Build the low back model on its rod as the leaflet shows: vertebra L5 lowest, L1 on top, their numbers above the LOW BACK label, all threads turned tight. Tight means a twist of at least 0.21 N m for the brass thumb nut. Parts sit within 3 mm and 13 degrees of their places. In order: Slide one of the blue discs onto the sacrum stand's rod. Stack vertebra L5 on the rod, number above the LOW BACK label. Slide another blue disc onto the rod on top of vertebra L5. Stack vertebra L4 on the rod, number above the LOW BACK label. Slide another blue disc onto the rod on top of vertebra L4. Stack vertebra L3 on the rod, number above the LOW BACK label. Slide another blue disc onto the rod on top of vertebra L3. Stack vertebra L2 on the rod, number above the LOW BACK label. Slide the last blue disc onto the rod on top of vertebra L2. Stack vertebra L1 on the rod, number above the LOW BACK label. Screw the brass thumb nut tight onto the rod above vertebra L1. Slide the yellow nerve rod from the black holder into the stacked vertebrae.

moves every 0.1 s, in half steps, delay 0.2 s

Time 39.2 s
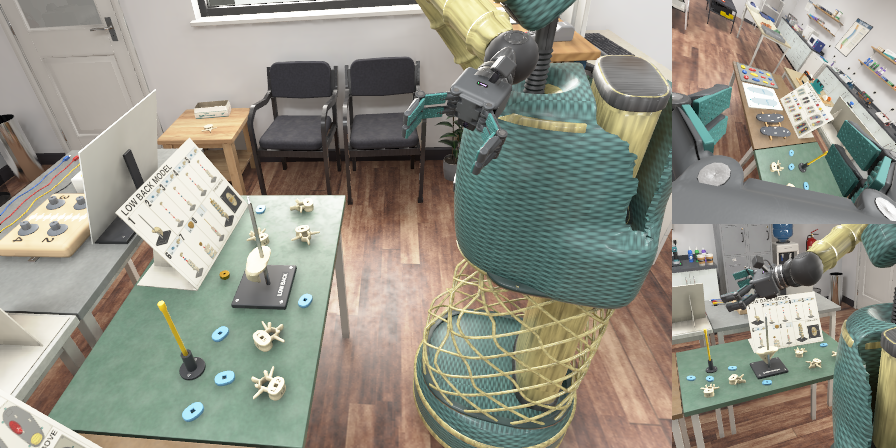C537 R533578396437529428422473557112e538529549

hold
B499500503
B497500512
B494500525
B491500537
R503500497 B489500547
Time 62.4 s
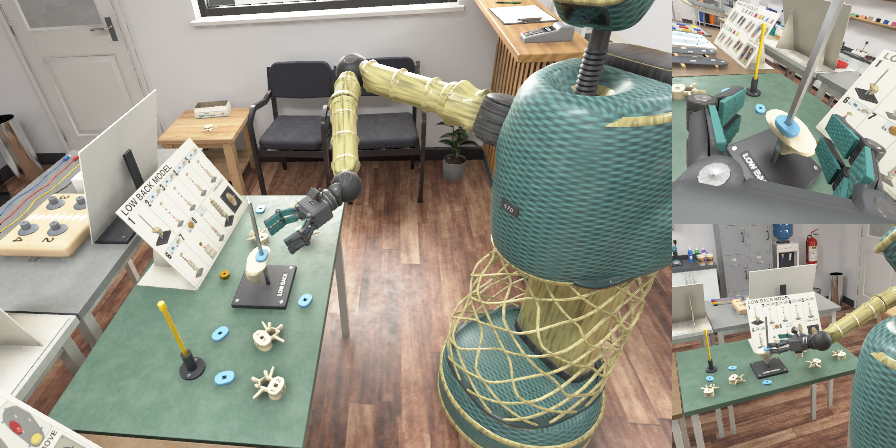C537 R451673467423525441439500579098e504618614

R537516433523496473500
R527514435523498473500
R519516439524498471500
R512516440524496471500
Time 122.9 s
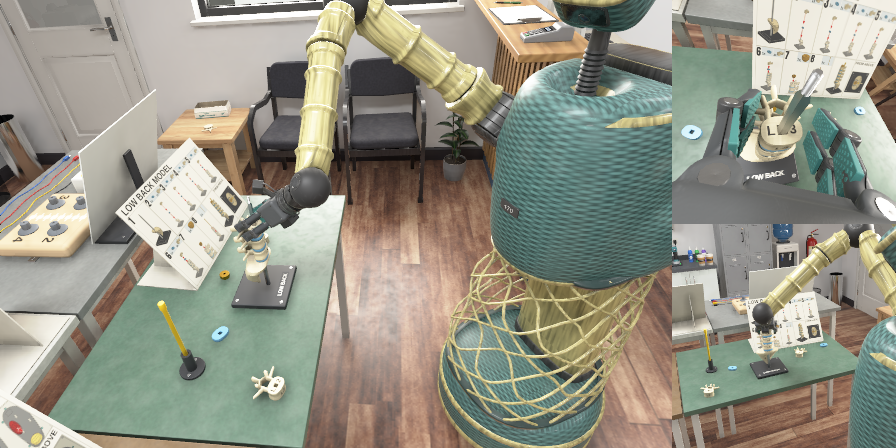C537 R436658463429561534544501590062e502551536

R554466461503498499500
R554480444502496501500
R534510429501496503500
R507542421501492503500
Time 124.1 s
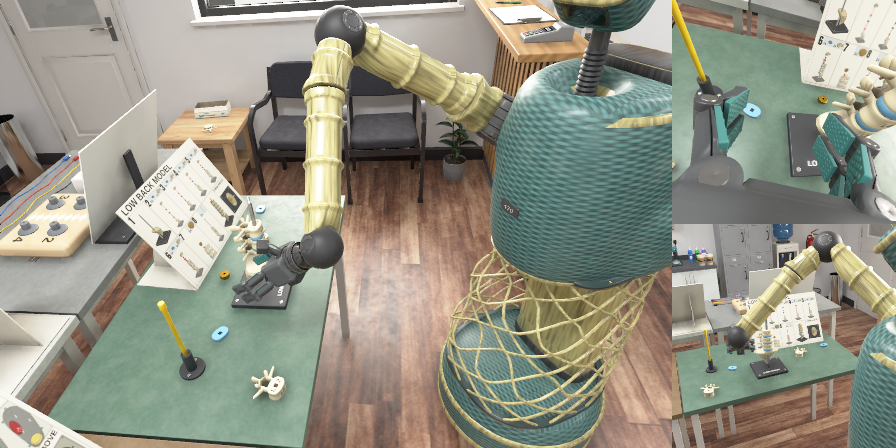C537 R436675427423558526531499595085e496564503

R427560483499490504500
R442558495
R463542503499496502500
R484518502
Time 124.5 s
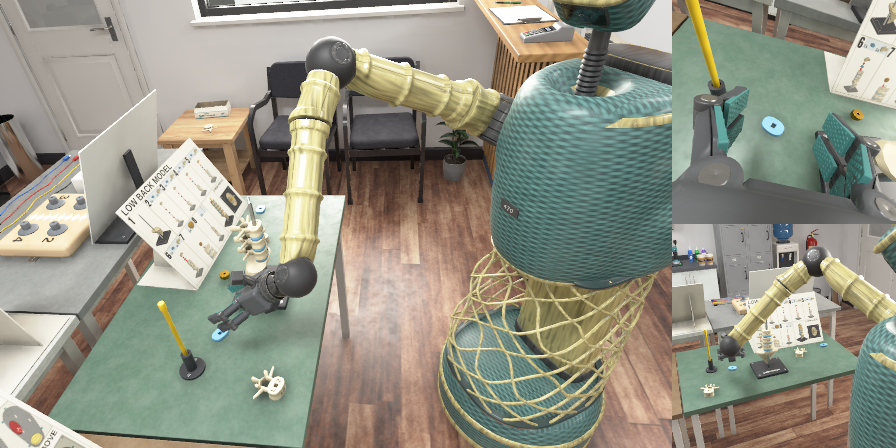C537 R420689420421557520525500597085e490578497

hold
hold
hold
hold
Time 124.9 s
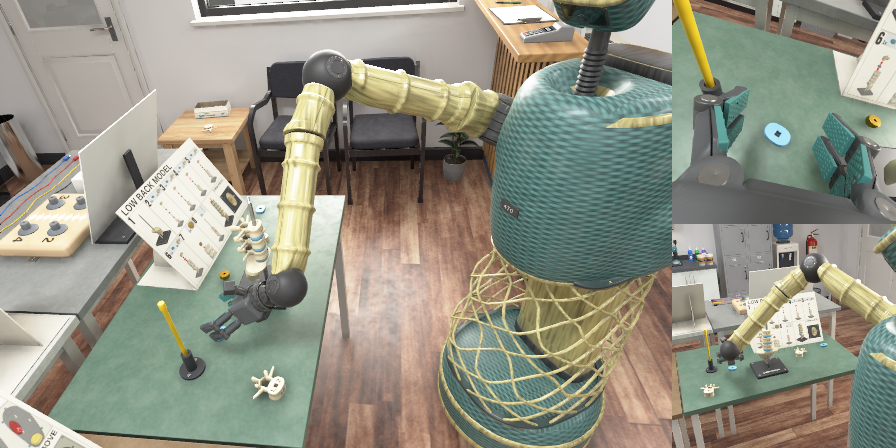C537 R416694420420557519523500597085e488582496

hold
R499498502
hold
hold
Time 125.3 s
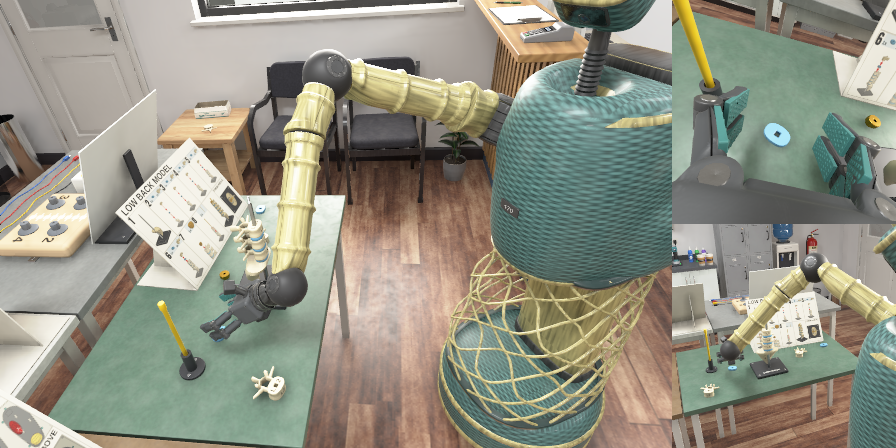C537 R415694420420557519523500597085e488582496

R497502501500500500477
R492518503
R484538509
R481548510
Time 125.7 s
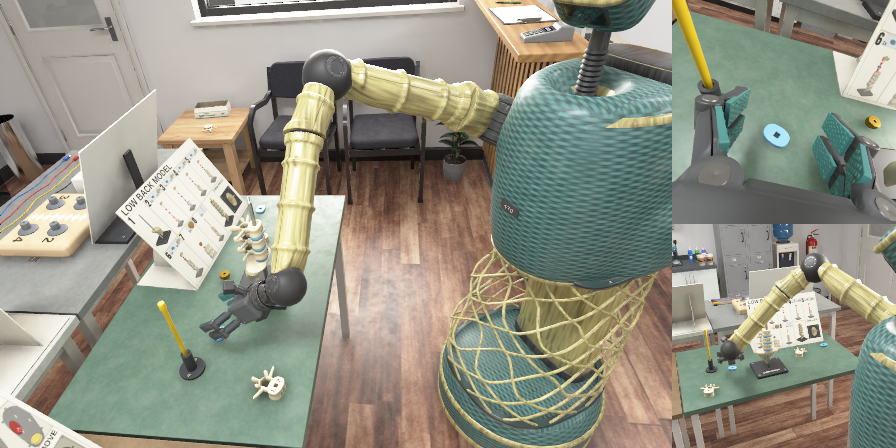C537 R415694420420557519523500597084e488582497

R482544508
R485536505
R490530503
R493516502
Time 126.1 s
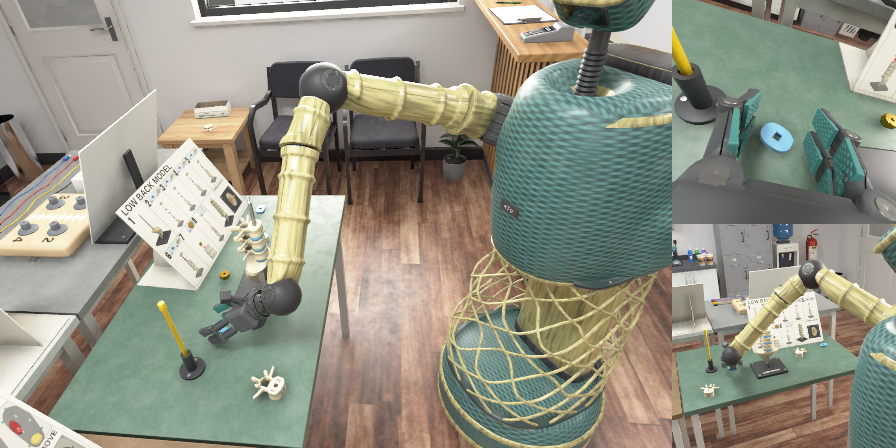C537 R411704422420557519523500597062e485589496

R498504499
hold
R503498499500500500469
R500500500
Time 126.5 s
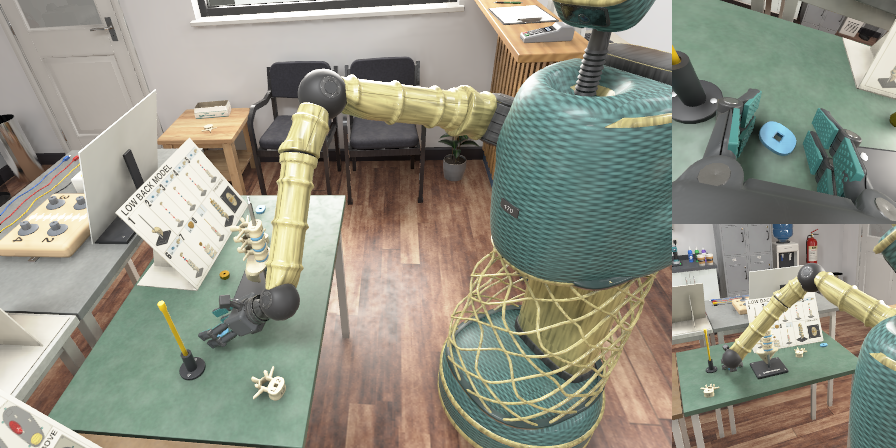C537 R409707423420557519523500597062e484593495

hold
hold
hold
hold
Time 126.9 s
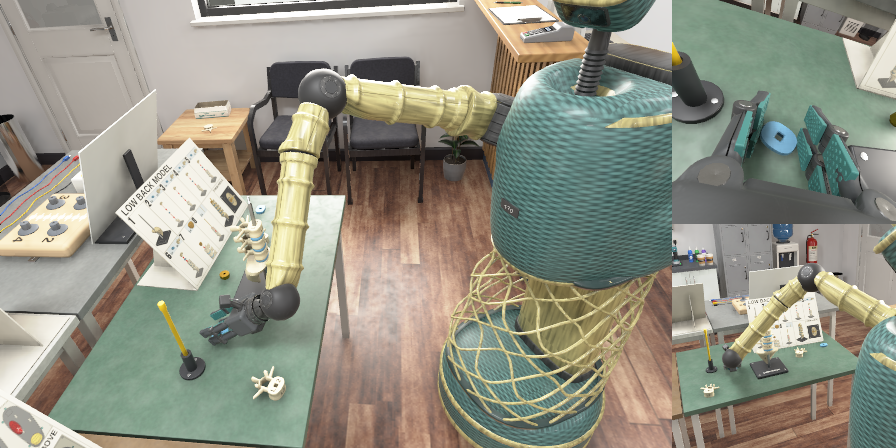C537 R409707423420557519523500597044e484593495

R500472500
R502442501e513456509
R504416501
R505404504500498500500
R505398510500494500500
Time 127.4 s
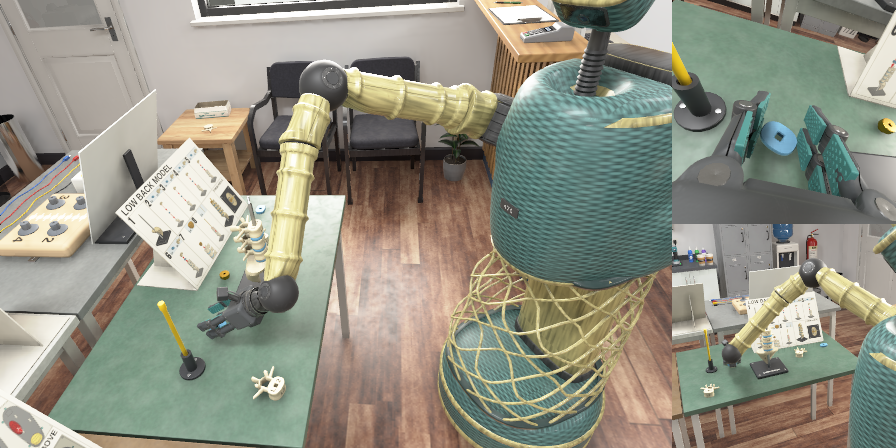C537 R410699423420557519523500597044e486588496

R509396516500492500500
R512394520500492500500
R514394520500490500500
R516396525501490498500
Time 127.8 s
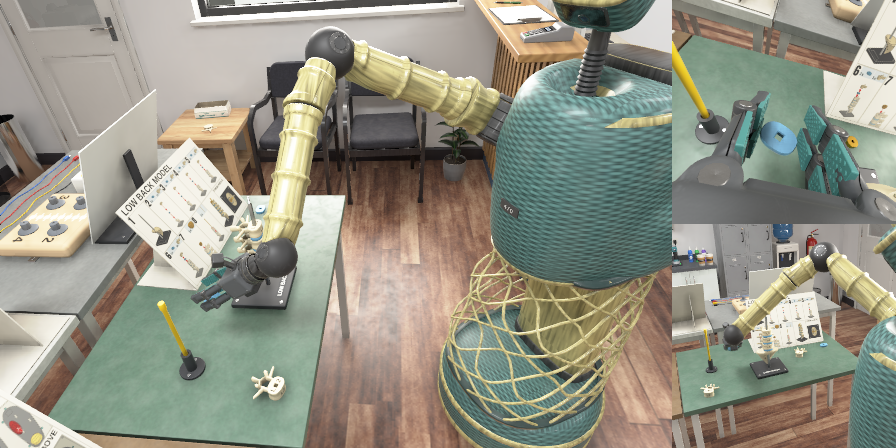C537 R411676426419557515518500598044e490573505

R519398529501488498500e537432566
R521400534500486500500
R523402539500486500500
R528408545500484500500
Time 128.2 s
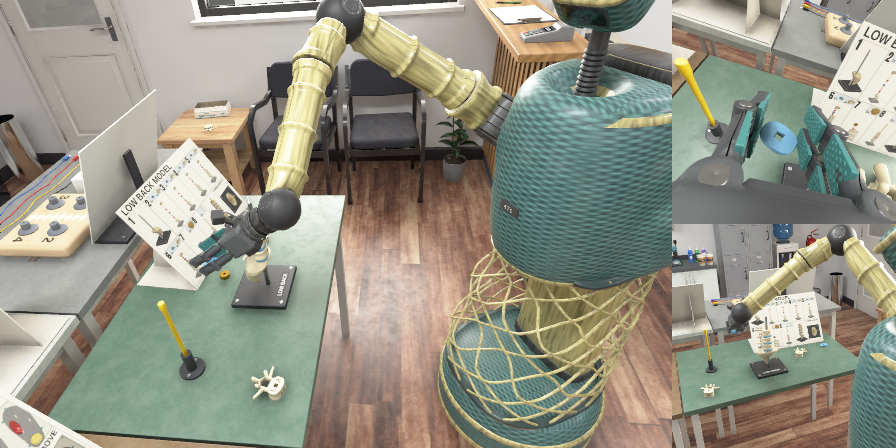C537 R415653431418557507509500600044e497557520

R531414553500482500500
R537422559500478500500
R542430568501476498500
R548446576501476498500
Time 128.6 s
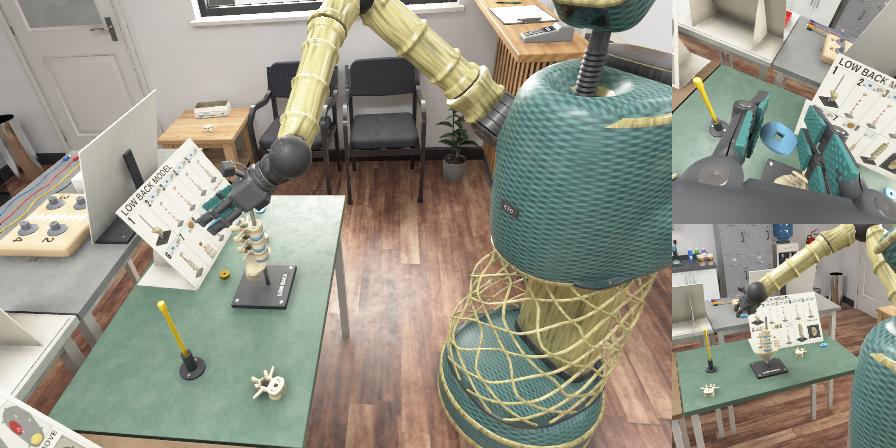C537 R422633442417556496495500600044e507546541

R549466579500476500500
R540500563500480500500
R525530540501486498500
R509540516
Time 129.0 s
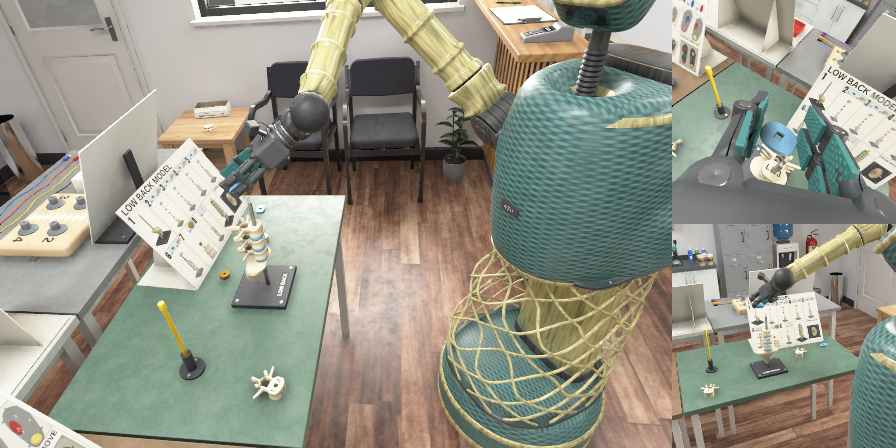C537 R433623458419556481477500597044e517543570

R501532503
R502522501500500500500
R502514501
R500508500
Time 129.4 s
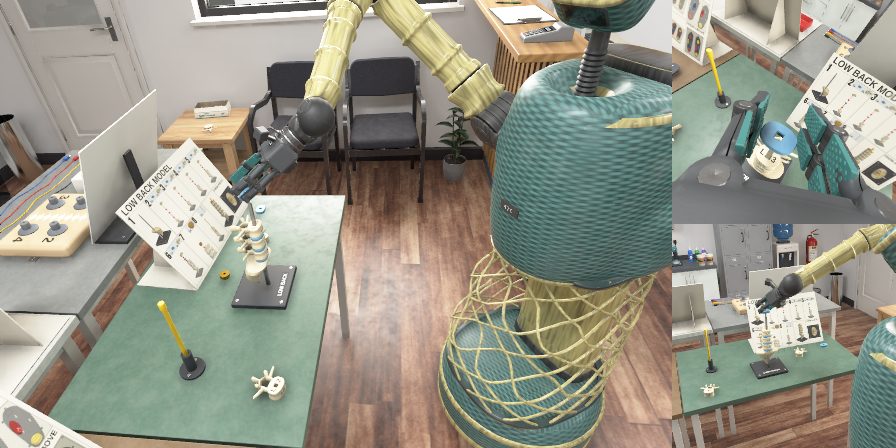C537 R435631462421557478473500596044e517547578

hold
hold
hold
hold
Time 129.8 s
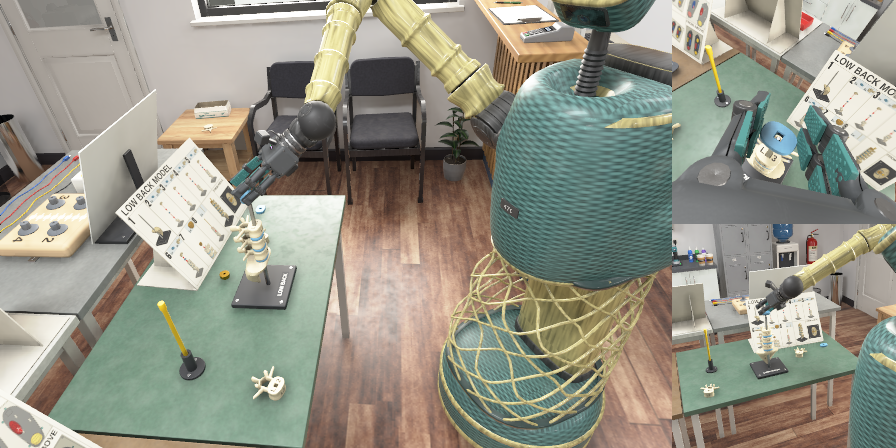C537 R435632462421557478473500596044e516548578

hold
hold
hold
R501500498
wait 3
R502520501
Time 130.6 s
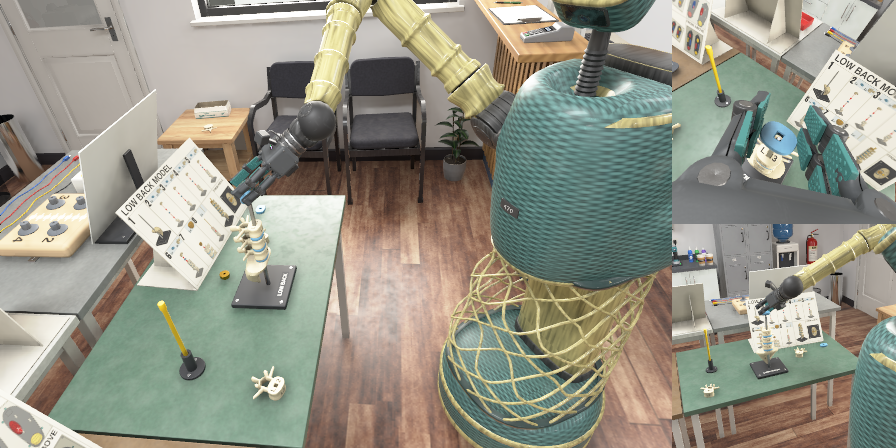C537 R435632462421557478473500596044e516548578

R502544501
R500570500
R501584498
R503570499
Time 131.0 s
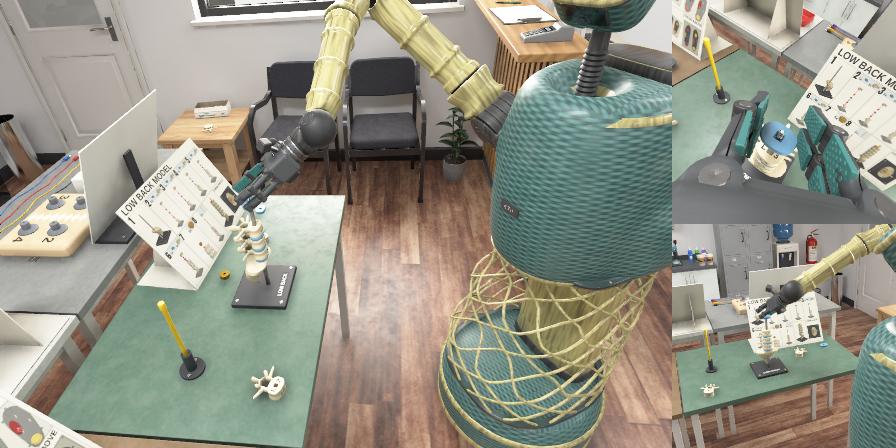C537 R435639462421557478473500596044e514550577

R503540499
R503516499
hold
hold
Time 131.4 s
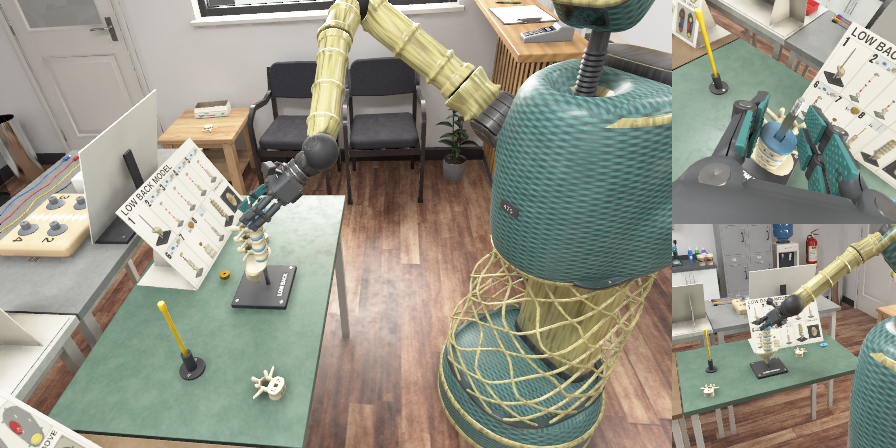C537 R435651462421557477473500596044e507557575

R500500500
hold
hold
R501500498
R501500498500500500517
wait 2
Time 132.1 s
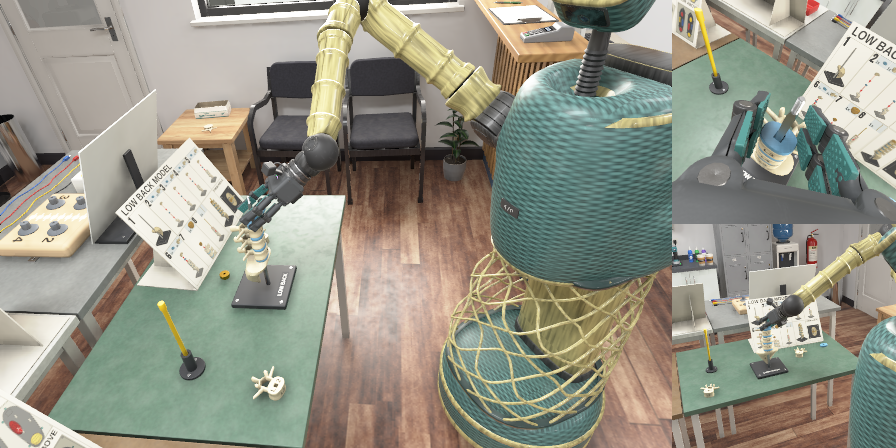C537 R435651462421557477472500596044e507557575

hold
R510492502
R535476509
R559466508500500500539
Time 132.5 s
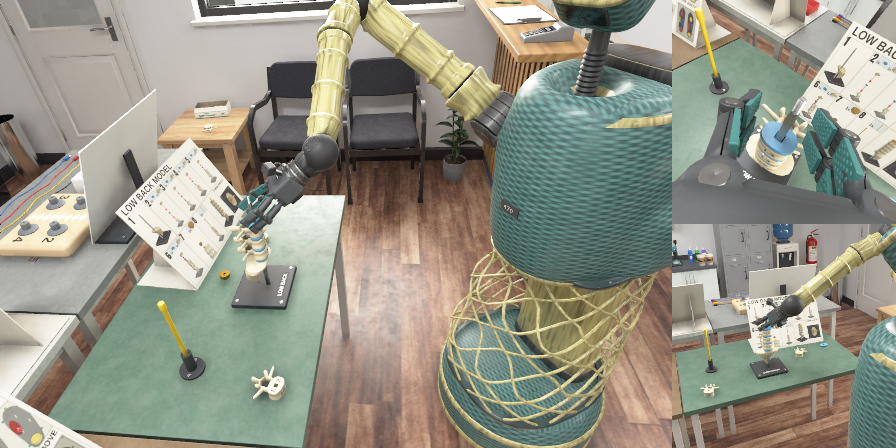C537 R435652462421557477472500596061e506557575

R574472492500504500500
R572492468500506500500
R560520439502508501500
R548542424503510499500
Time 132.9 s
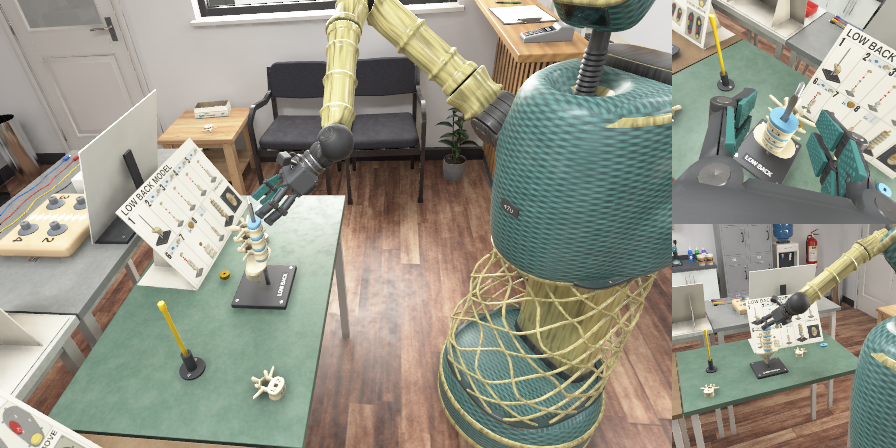C537 R447646463421557478474501596081e511553577

R541548415501510498500
R538546414500510500500
R532546416500510500500
R527546414500510500500
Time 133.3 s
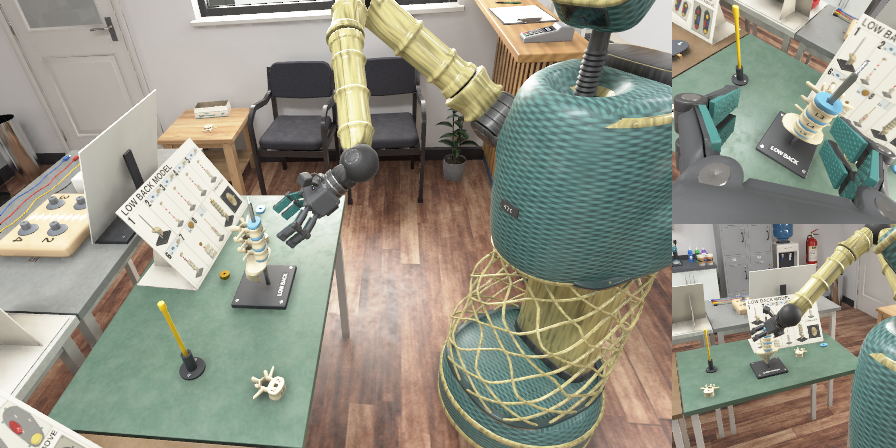C537 R458653447420557484480500598100e505550555

R521548412500510500500e485520368
R518548410500510500500e490526372
R513546411500510500500e490536382
R509546411500510500500
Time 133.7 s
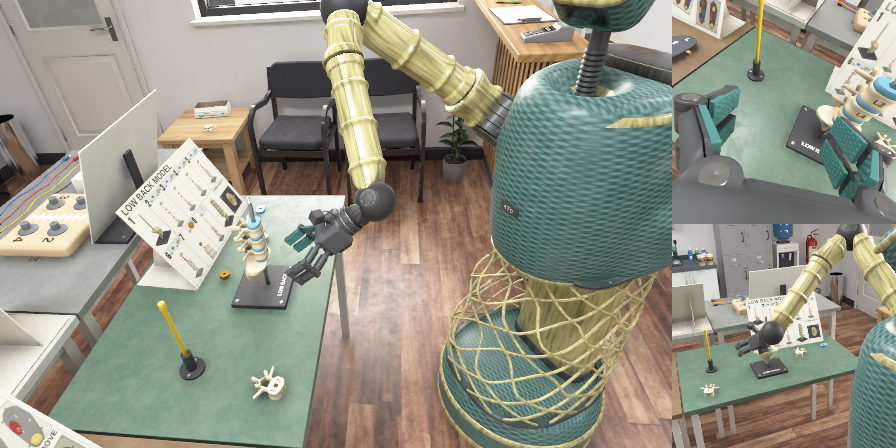C537 R464664428419557491489500599100e500554525

R502548411500510500500
R499548409500508500500
R492546411499508502500
R487544411499508502500
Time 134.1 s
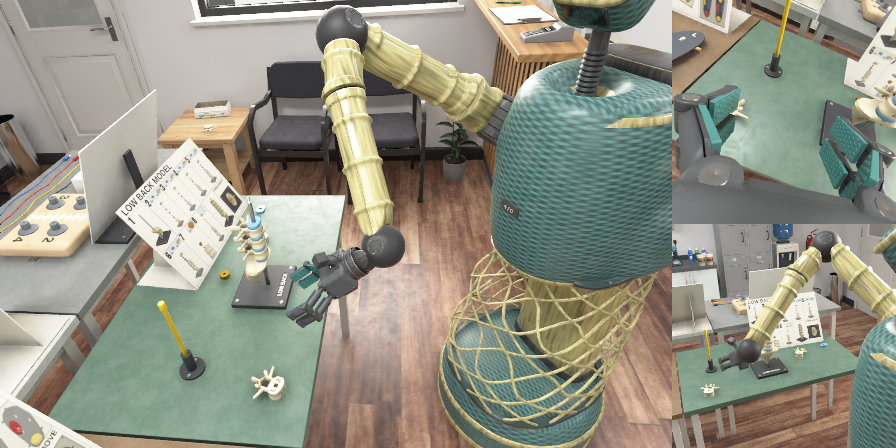C537 R465675408418558498497500600100e497563500

R483544412500508500500
R478548423500508500500
R473552449
R472546472497502501500
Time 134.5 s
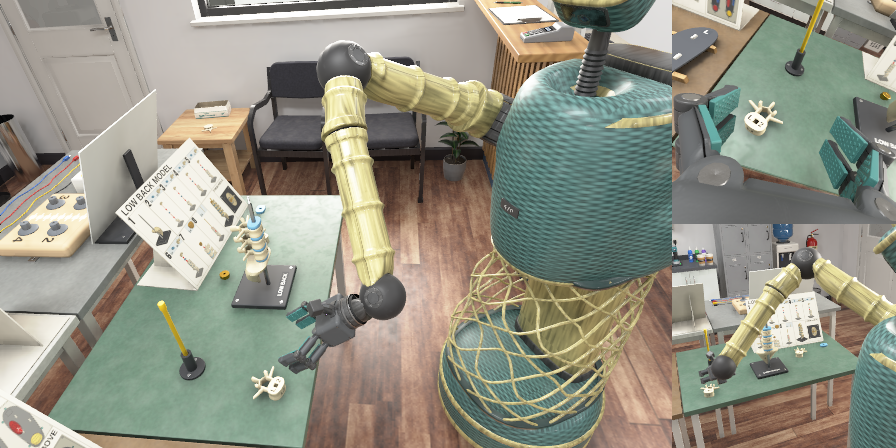C537 R462685388418557504505499600100e498576479

R482524491
hold
R499498502500498500500
R499498502
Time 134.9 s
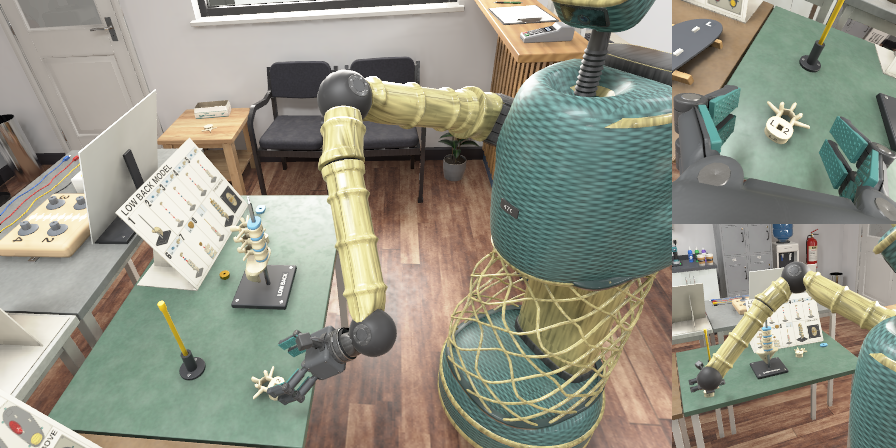C537 R458694380418557507508500600100e497586471

hold
hold
hold
hold
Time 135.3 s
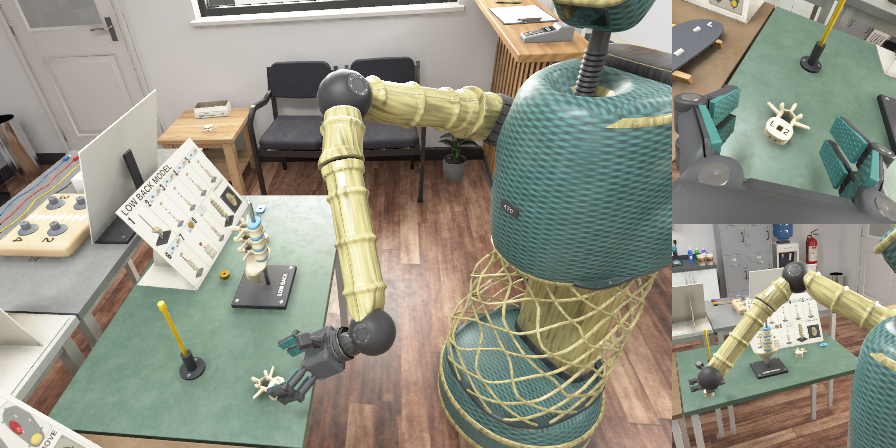C537 R457694380418557506507500600100e497586471

R501500503
R501498503
hold
hold
R490520503500500500462
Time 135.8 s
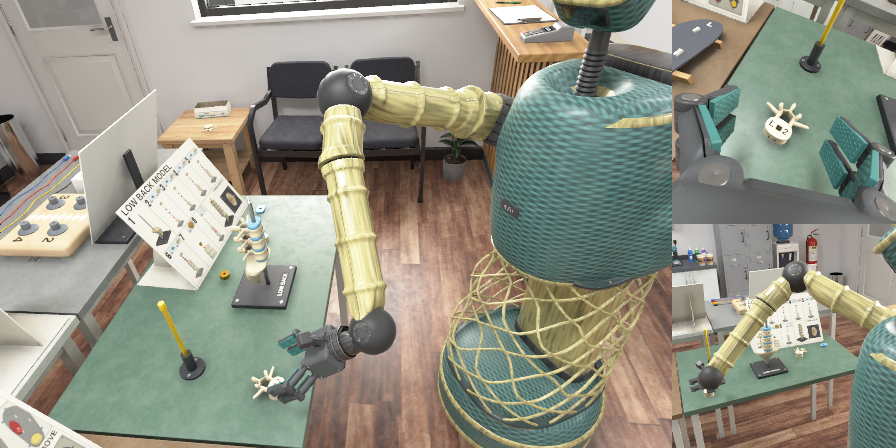C537 R457694381418557506507500600100e497586471

R479538505500498500500
R475546503
R480544503
R486538503
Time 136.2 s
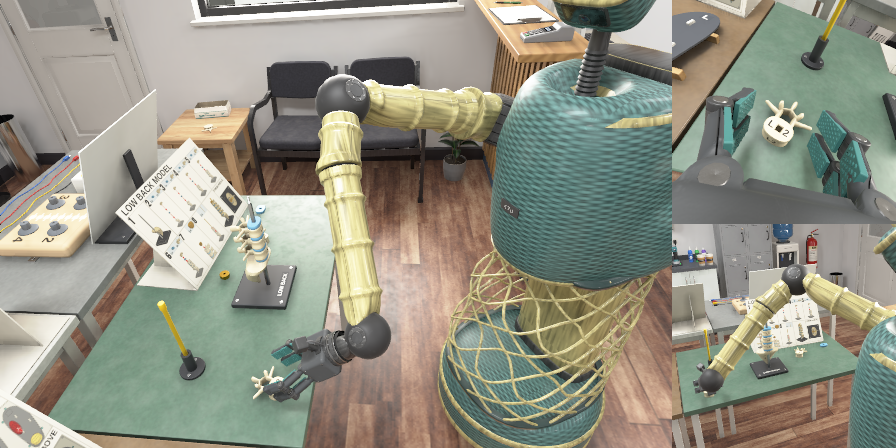C537 R454699381418557505506500600064e496589471

R487530501
hold
R500504500
hold
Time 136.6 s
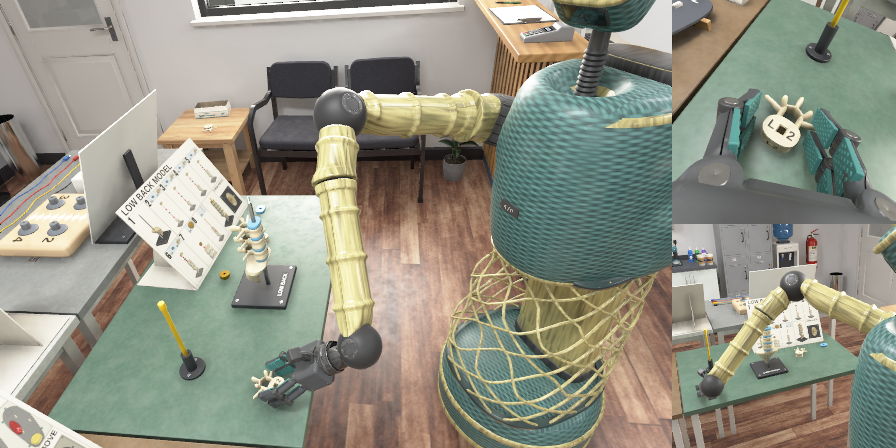C537 R451707382418557505506500600062e494595470

R500500500500500500469
hold
hold
hold
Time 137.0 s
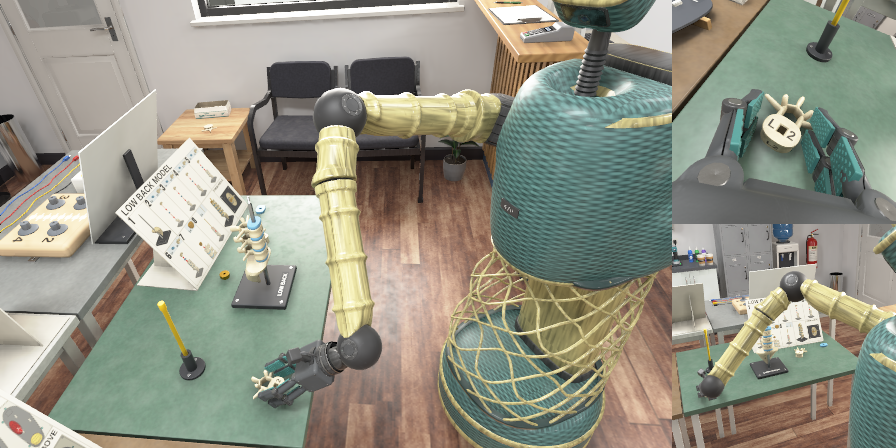C537 R451707382418557505506500600048e494596470

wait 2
R502472501e507476505
R501442503
R499420508500498500500
R495412518
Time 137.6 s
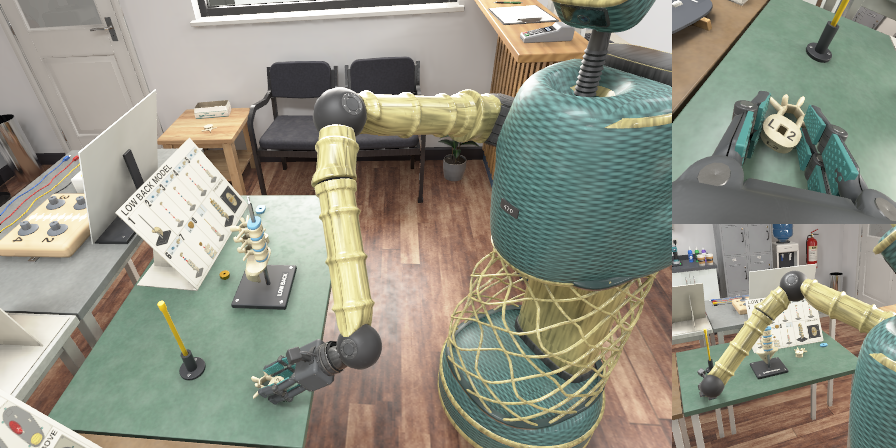C537 R451705382418557505506500600042e494594470

R493410536500496500500
R489410550500496500500
R487410555500494500500
R488414558500494500500
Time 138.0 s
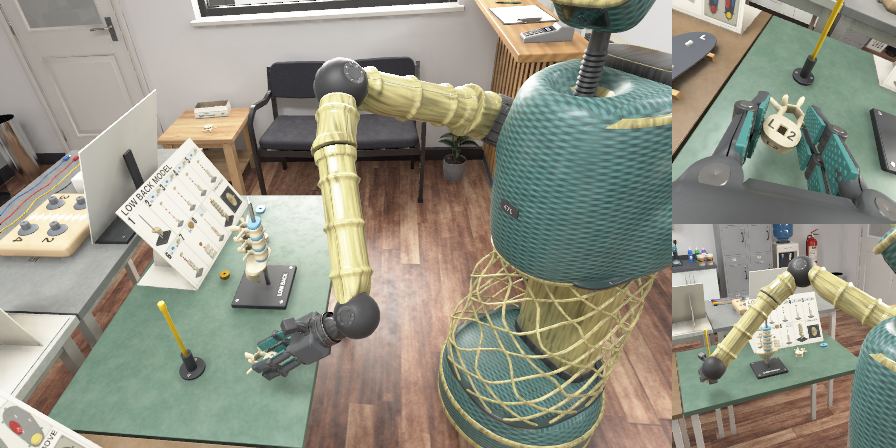C537 R450687386418557503504500600042e495580480

R488416560500494500500
R487416561503494499500e513438582
R486418565503494499500e516440586
R486420565500494500500
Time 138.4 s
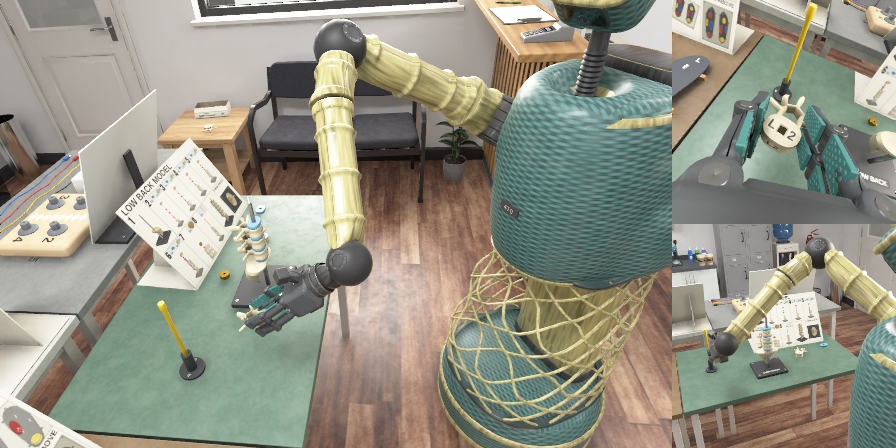C537 R448667399418557499499501600042e496566499

R486422570500494500500
R485424571500494500500
R485428573500492500500
R483432577500492500500
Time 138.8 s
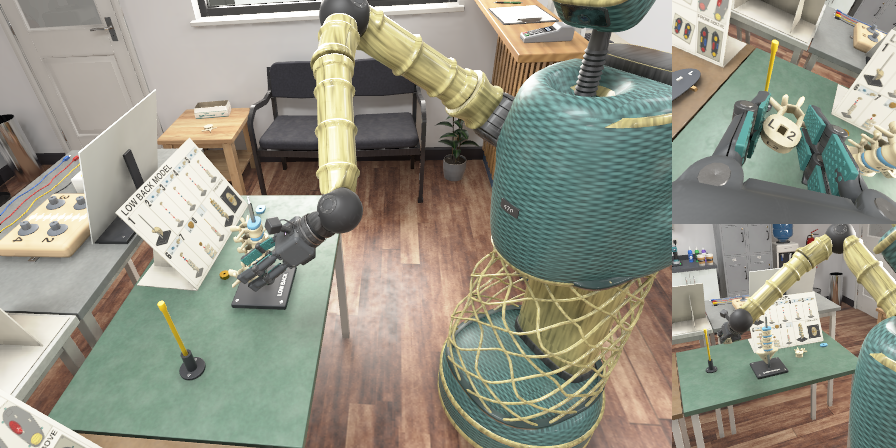C537 R445649414418557495494500600042e500554519

R484436582500492500500
R483442583500492500500
R483450588500492500500
R482456592500490500500
